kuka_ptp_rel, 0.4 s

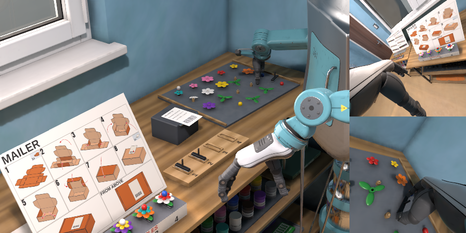R joints -31 28 41 93 6 -73 86, 110 -669 26, 0 0 -100, -35 -94 0, 31, tips 15 14 124, 15 77 125, 6 44 70. L joints 39 98 -42 129 68 -47 37, 408 387 293, 0 1 -100, -99 12 0, 96, tips 15 12 123, 21 -106 124, 4 -106 125. Torso joints 331. Base. Camera 654 1257 971, -9 -87 -49, -99 13 -4

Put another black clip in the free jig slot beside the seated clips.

R: PTP_REL {A1 -0.76, A2 -0.01, A3 0.86, A4 2.08, A5 0.54, A6 -1.60, A7 -0.31}
R: GRIP(16.4)
R: SET_middle({middle_x 0.0, middle_y 0.1, middle_z -3.6})
L: PTP_REL {A1 -0.01, A2 0.04, A3 -0.02, A4 -0.02, A5 0.02, A6 0.06, A7 -0.02}
